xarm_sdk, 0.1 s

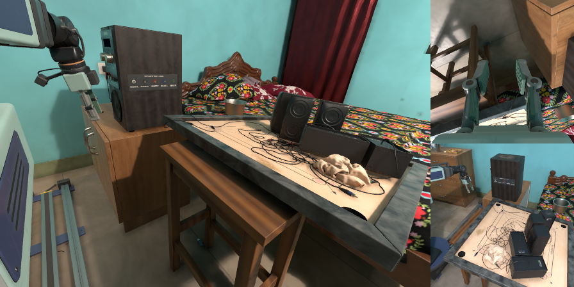R 516 -265 734, 10 -23 -97, 93 -32 17, 40. Base. Camera -200 -172 930, 69 -59 -41, -63 -78 7
arm.set_servo_cartesian([516.4, -264.8, 733.6, 170.0, 10.5, 69.1])
arm.set_gripper_position(354)
base.move(0.0, 0.0, 0.0)

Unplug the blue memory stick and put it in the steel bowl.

arm.set_servo_cartesian([495.9, -234.9, 681.6, 173.4, 9.8, 70.6])
